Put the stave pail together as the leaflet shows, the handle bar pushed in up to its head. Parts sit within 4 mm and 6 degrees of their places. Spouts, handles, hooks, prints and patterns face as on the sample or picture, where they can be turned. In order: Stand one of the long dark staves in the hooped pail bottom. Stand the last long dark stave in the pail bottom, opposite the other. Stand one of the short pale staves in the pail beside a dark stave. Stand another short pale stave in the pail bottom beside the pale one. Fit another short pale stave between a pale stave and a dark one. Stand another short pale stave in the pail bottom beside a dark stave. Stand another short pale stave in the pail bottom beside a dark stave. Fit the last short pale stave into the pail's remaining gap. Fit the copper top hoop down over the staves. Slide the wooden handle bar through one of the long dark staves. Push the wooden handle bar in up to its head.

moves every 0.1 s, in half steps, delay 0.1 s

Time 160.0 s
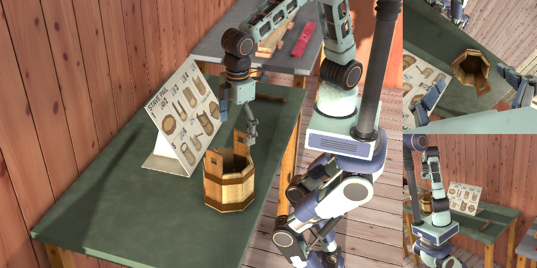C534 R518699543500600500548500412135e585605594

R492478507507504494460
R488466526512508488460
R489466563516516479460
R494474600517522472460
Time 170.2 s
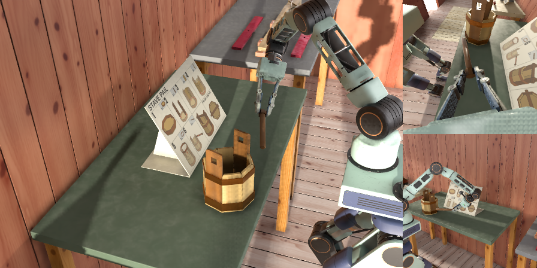C534 R548726617472563427405473514027e577634597

R529444441482548487500
R533444441481546483500
R534452445483540479500
R529462450485532480500
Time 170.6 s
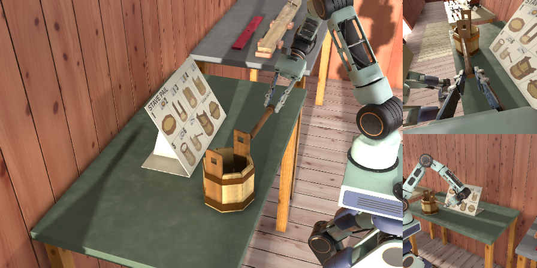C534 R555714604452558434415486550027e588618585

R516476459488522483500
R504490471492512488500
R498498484496504494500
R500500491499502497500
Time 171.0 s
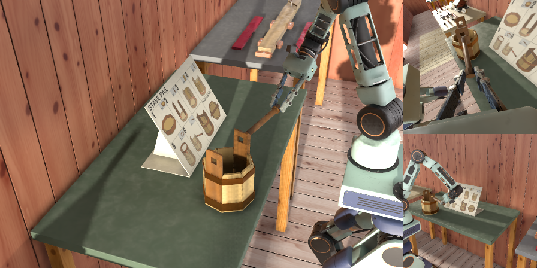C534 R558709596449559438423500563027e594610575

hold
hold
hold
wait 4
R490500484497502501500e493498492
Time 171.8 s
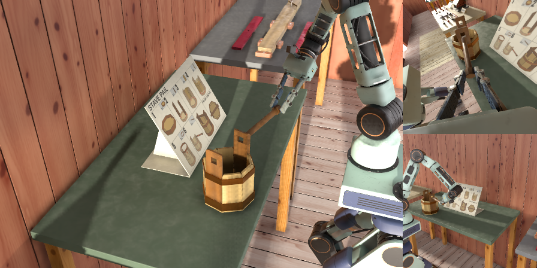C534 R558709596449559438423500564027e594609574

R480498471497502503500
R479498473
R486500483499500502500
R490502489
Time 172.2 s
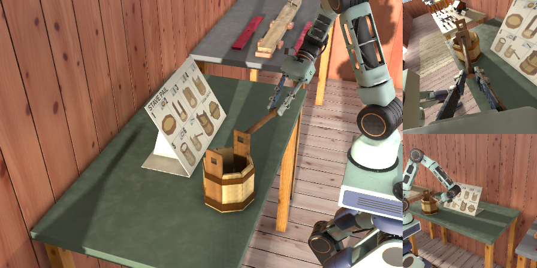C534 R555709591447558437424500564027e594608572

R490500489
R491500487
R491500487
R488500488
